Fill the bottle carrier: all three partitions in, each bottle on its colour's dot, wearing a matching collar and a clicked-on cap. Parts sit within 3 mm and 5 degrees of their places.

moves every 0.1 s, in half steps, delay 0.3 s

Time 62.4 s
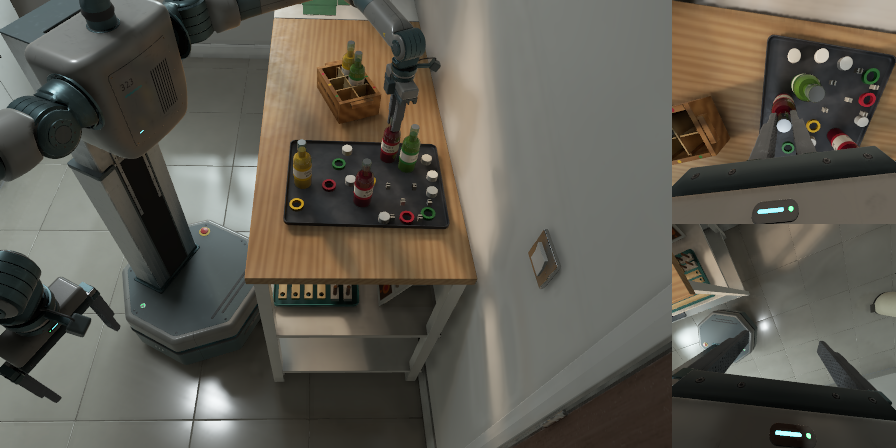C554 R401707318500600500456500410128e317649329 L552741512500600500529500404025e505666583

L497452507
L491424525
L482406545
L475404576
L467412596
L463422612
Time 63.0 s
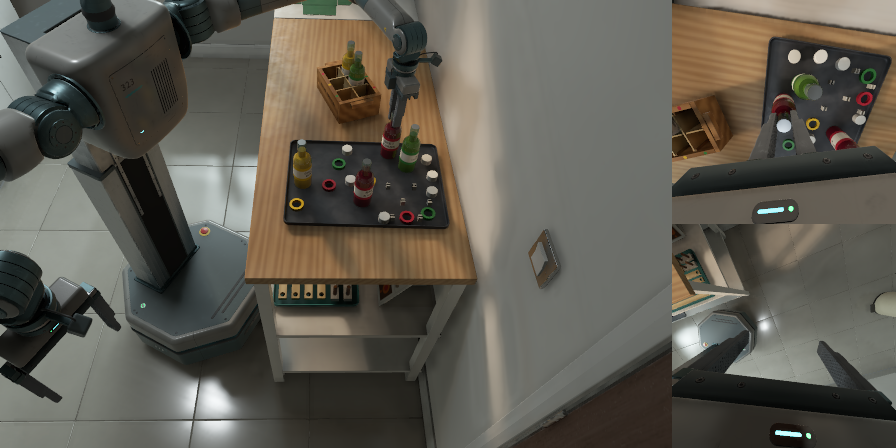C554 R401707318500600500456500410128e317649329 L551734514500600500529500404025e503662586

L462426616
L462428618
L462428618
L460430616
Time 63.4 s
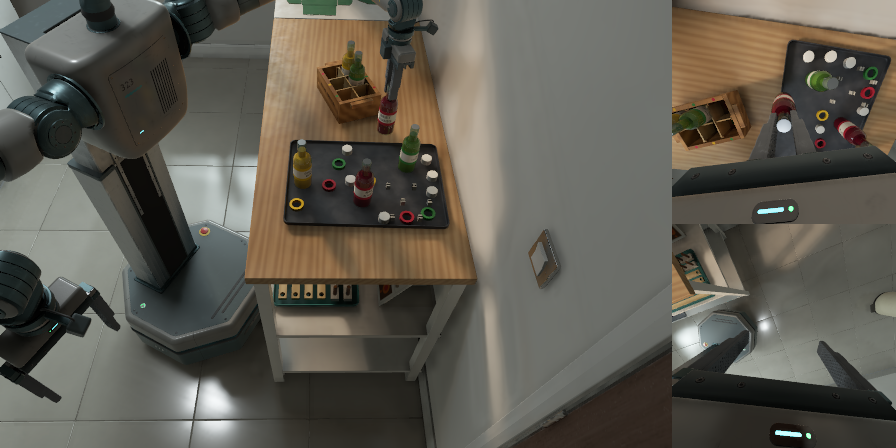C554 R401707318500600500456500410128e317649329 L546719530500600500529500404025e494660600

L460436618
L459464621
L459496621
L465536605
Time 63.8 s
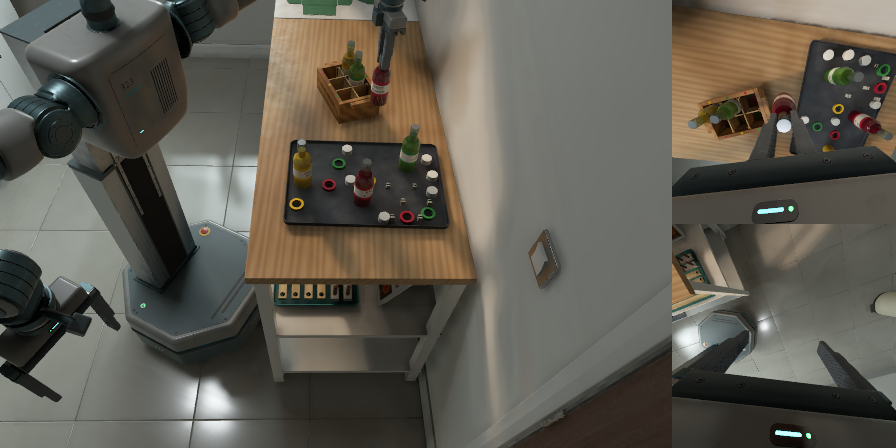C554 R401707318500600500456500410128e317649329 L540708549500600500529500404025e483661612

L472562583
L483568549
L489556525
L494532508
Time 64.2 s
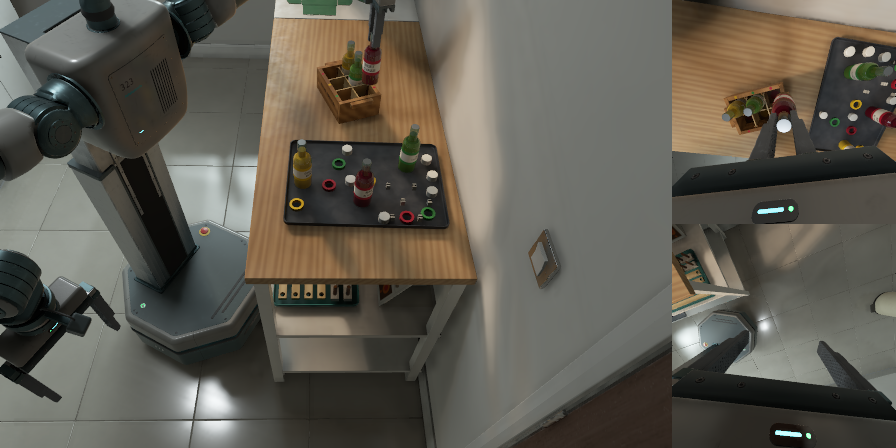C554 R401706318500600500456500410128e317649329 L534710570500600499529499404025e471667622

L497514503
hold
hold
hold
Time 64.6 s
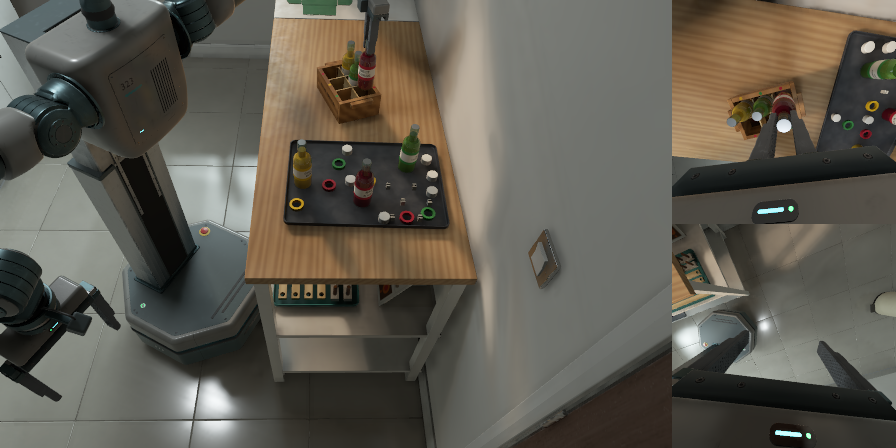C554 R401707318500600500456500410128e317649329 L533718573500600500529500404025e467669624

L496510499
L496528499
L496548499
L496560501
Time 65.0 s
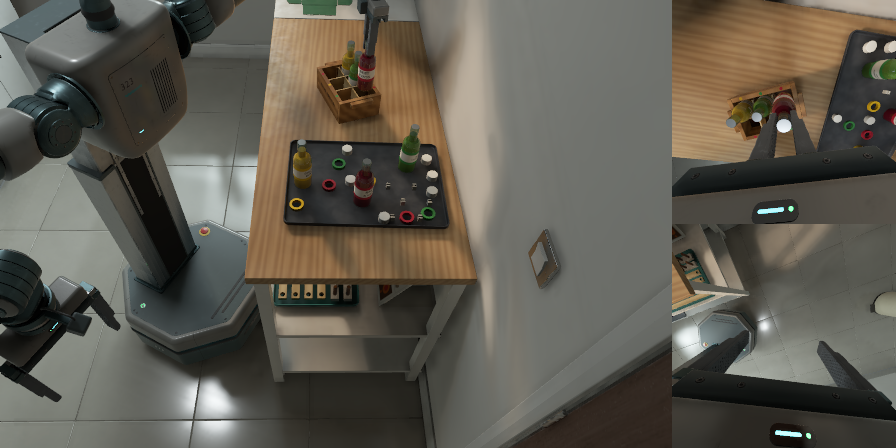C554 R401707318500600500456500410128e317649329 L533720573500600500529500404025e467669624

L496570501
L496574501
L496564501
L498546500
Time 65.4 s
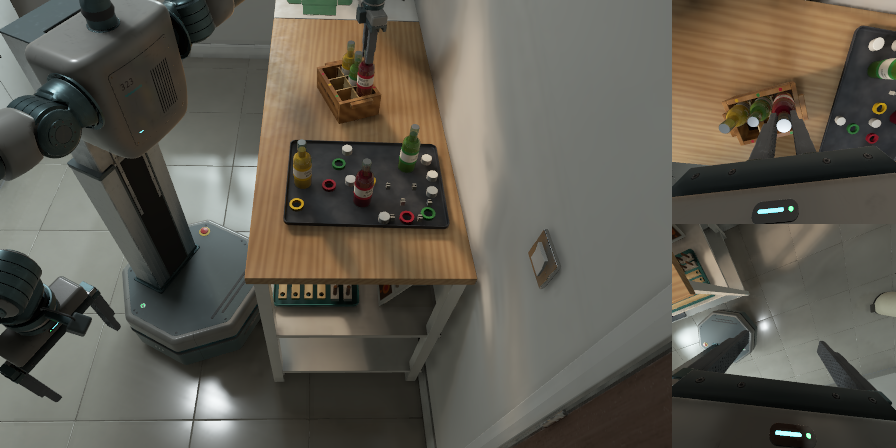C554 R401707318500600500456500410128e317649329 L533731573500600500529500404025e466671625

L498524500
hold
hold
hold
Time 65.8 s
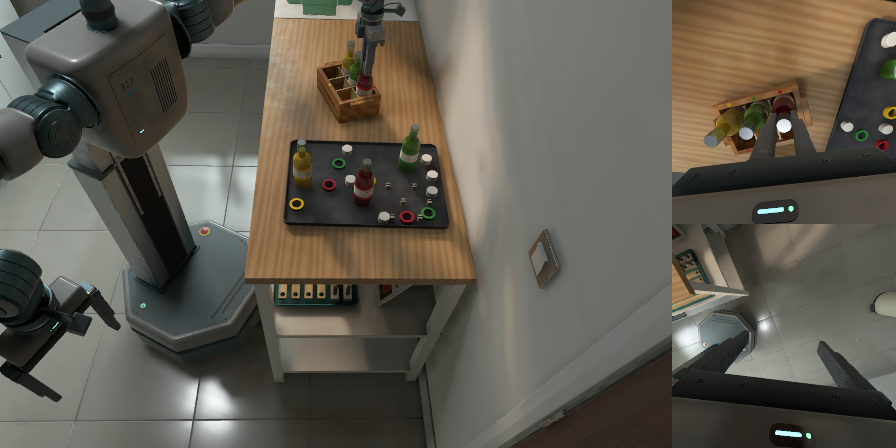C554 R401707318500600500456500410128e317649329 L533739573500600500529500404025e466672625

hold
L498502500500500500512
hold
hold
hold
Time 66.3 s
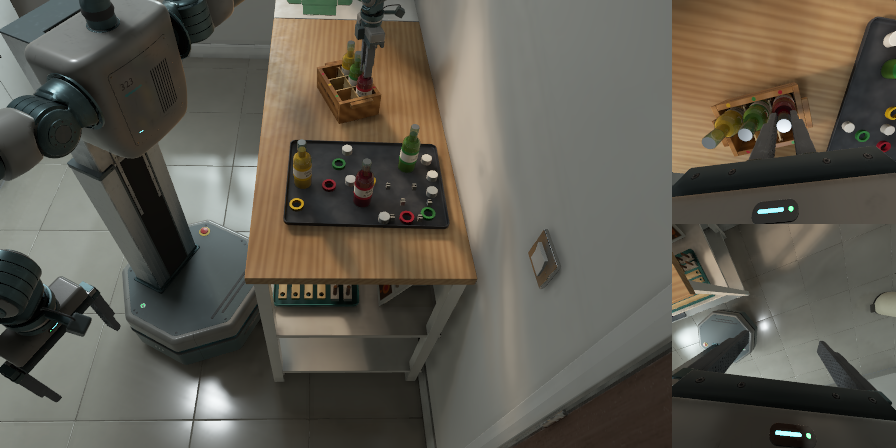C554 R401707318500600500456500410128e317649329 L533739573500600500529500404029e466672625

L498486500
L498464500
L497432497
L498404492
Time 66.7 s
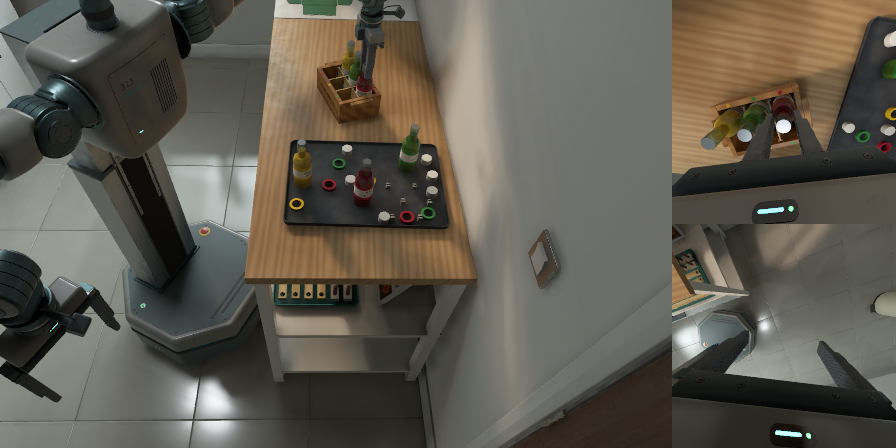C554 R401707318500600500456500410128e317649329 L533738573500600500529500404037e466672625

L497392470500500500506
L496394439e542470469
L496420406e558462458
L495452382
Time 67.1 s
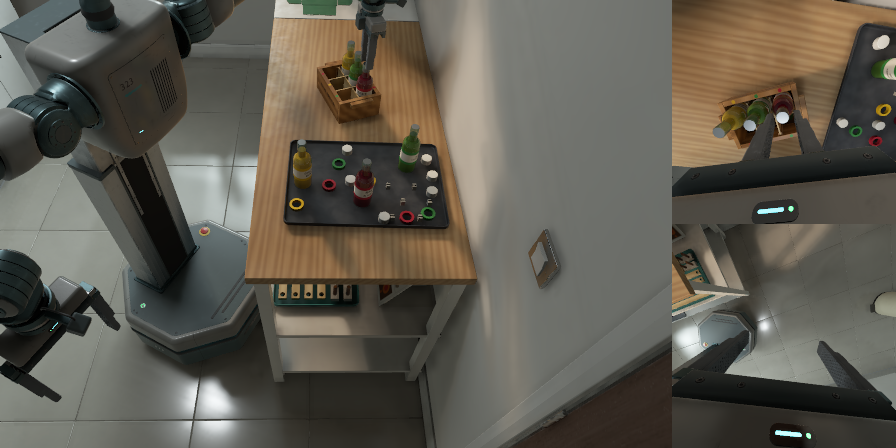C554 R401707318500600500456500410128e317649329 L533726571500600500529499404043e467670624

L495482368
L494498362
L494506360
L493508358
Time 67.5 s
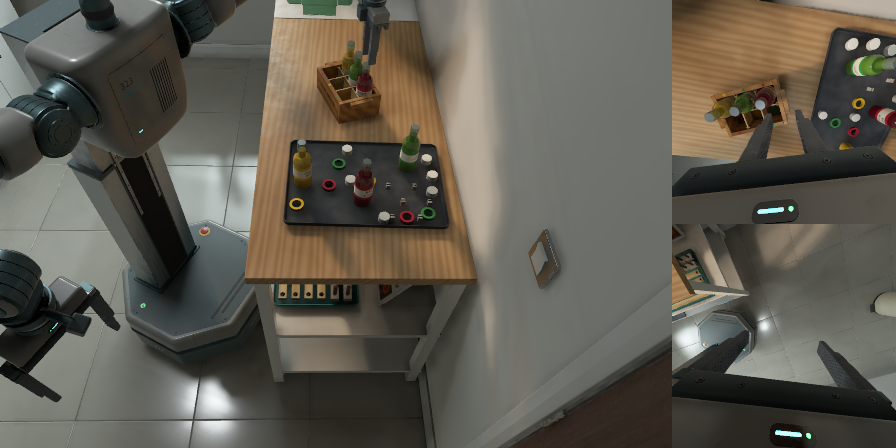C554 R401707318500600500456500410128e317649329 L533715554500600500529500404043e477664616

L493508358e577468410
L493508358e576472404
L494506360e573474399
L494508360e569478393
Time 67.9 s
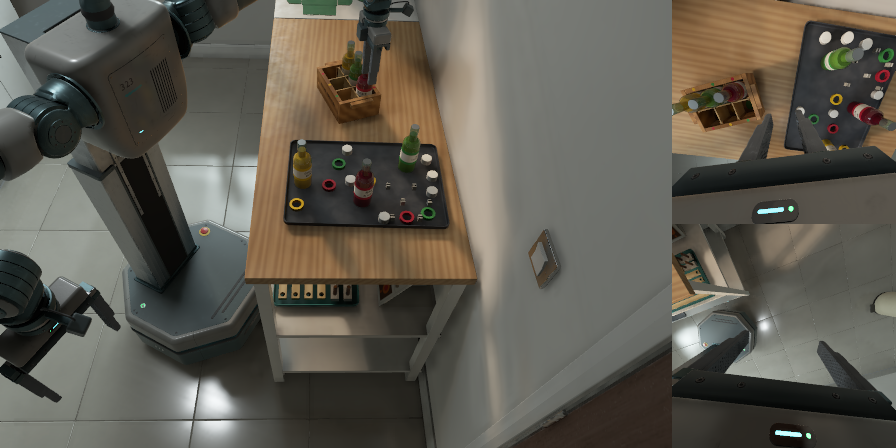C554 R401707318500600500456500410128e317649329 L532717530500600500529501404043e491660603

L495508359
L494508360
L494508360
L494508360
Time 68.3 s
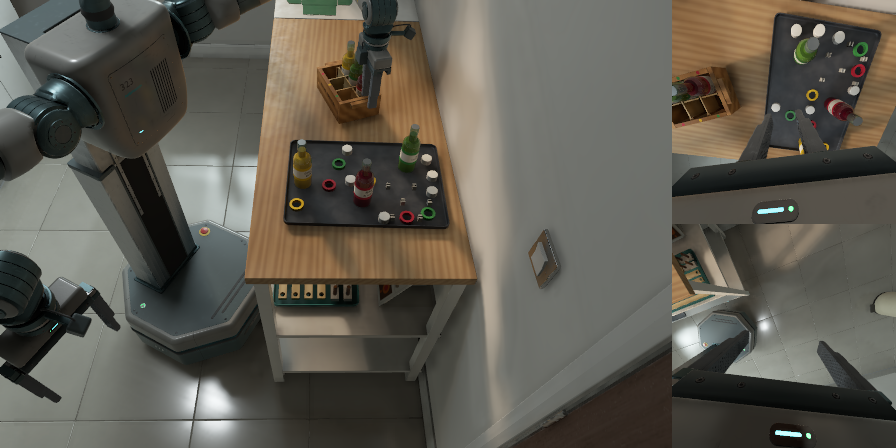C554 R401707318500600500456500410128e317649329 L531718506500600501529501404043e502655586

L495514366
L496528378
L497536400e526510403
L497538427e518512428
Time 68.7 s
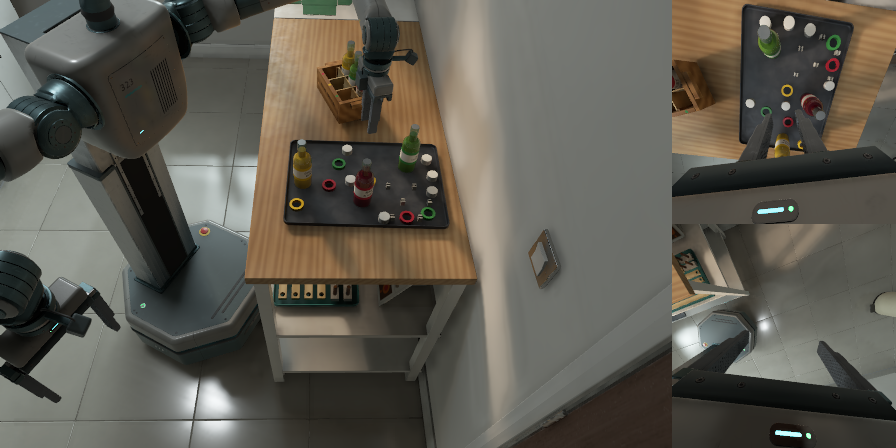C554 R401707318500600500456500410128e317649329 L530721479499600501529501404043e511654565

L498528455e511506450
L497514478e506504472
Le502504491
L498500500
